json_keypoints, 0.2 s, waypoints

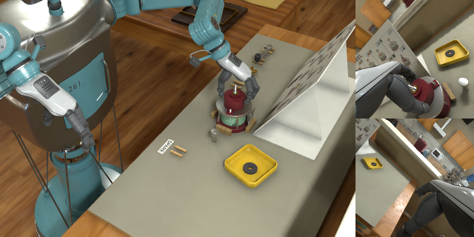R 433 -305 315, 0 0 -100, 100 0 0, 96, tips 15 -12 123, 21 106 124, 4 106 125. L 572 194 116, 0 0 -100, -97 -23 0, 62, tips 15 -3 124, 24 -80 126, 7 -81 125. Base. Camera 993 -702 944, -42 60 -68, 83 55 -3
{"right": {"points": [433.0, -305.1, 435.4, 374.9, -305.2, 315.5, 490.9, -305.2, 315.4], "thumb": [15.1, -12.0, 123.1], "index": [21.2, 105.6, 124.3], "middle": [4.0, 106.3, 125.3]}, "left": {"points": [572.4, 195.0, 235.8, 532.4, 185.0, 115.8, 612.5, 203.9, 115.8], "thumb": [14.7, -2.9, 124.3], "index": [24.2, -79.8, 125.6], "middle": [6.6, -80.6, 124.9]}, "base": [0.0, 0.0, 0.000]}

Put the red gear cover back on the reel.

{"right": {"points": [432.9, -305.6, 436.0, 374.9, -305.7, 316.0, 490.9, -305.7, 316.0], "thumb": [15.0, -12.0, 123.1]}, "left": {"points": [572.3, 195.0, 258.2, 525.4, 183.3, 138.2, 619.5, 205.5, 138.2], "thumb": [14.8, 2.8, 124.3], "index": [24.2, -90.4, 125.6], "middle": [6.6, -91.2, 124.9]}, "base": [-0.2, 0.3, 0.000]}
